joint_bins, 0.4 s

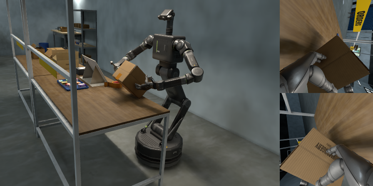R joints 21 54 -47 95 141 -47 37, 379 -124 974, -25 93 26, 62 36 -69, 96, tips 15 -12 123, 21 102 125, 4 105 125, -13 107 122, -28 103 103. L joints 19 54 -44 95 140 -48 38, 379 133 974, -24 -94 26, -62 35 70, 96, tips 15 12 123, 21 -106 124, 4 -115 123, -13 -106 122, -28 -104 102. Torso joints 382. Base. Camera 1457 1629 1491, -55 -77 -32, -82 57 5

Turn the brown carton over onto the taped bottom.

146 130 105 124 120 132 190 254 128 128 128 128 128 128 127 129 129 128 128 128 128 128 128 148 129 105 120 120 127 189 255 128 128 128 128 128 128 128 134 129 128 128 128 128 128 128 128 128 128 128
